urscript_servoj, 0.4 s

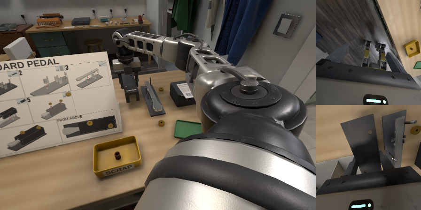R joints 77 64 -74 60 -97 90 -140, 483 -524 81, 0 0 -100, -71 -71 0, 58. L joints 132 43 -102 107 -56 98 -117, 367 168 315, 0 0 -100, 0 -100 0, 110. Torso joints 386. Base. Head -61 40. Camera 81 -74 449, 37 -67 -64, -87 -49 0
servoj([1.3370, 1.1086, -1.2926, 1.0413, -1.6949, 1.5731, -2.4392]) # right
rq_move(121) # right
servoj([2.3052, 0.7575, -1.7757, 1.8666, -0.9779, 1.7163, -2.0425]) # left
rq_move(0) # left
set_torso([0.386])
set_base([0.000, 0.000, 0.0000])
set_head([-1.0636, 0.6966])

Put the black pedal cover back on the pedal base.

servoj([1.3667, 1.2801, -1.2633, 1.1278, -1.6709, 1.6451, -2.5225]) # right
rq_move(146) # right
set_base([0.000, 0.000, -0.0002])
